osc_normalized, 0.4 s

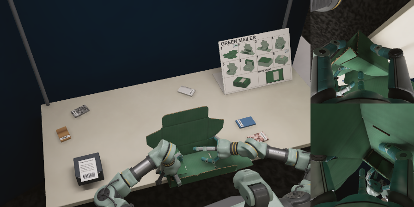R 552 -120 60, 60 70 -39, -79 59 -17, 94, tips 0 -56 147, 46 26 147, -49 28 146. L 474 63 63, 16 -18 -97, 37 92 -11, 91, tips 0 31 147, 44 -26 147, -64 -43 139. Base. Camera -369 395 1409, 67 -22 -70, -35 -93 -4

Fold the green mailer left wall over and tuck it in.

[0.000, 0.000, 0.000, 0.000, 0.000, 0.000, -0.68, 0.000, 0.000, 0.000, 0.000, 0.000, 0.000, 0.000, 0.000, 0.000, -0.017, 0.045, -0.016, 0.048, 0.042, -0.007, -0.01, 0.000, -0.039, 0.001, 0.000, 0.000, 0.000, -0.014, -0.010, 0.004, 0.000, 0.000, 0.000]
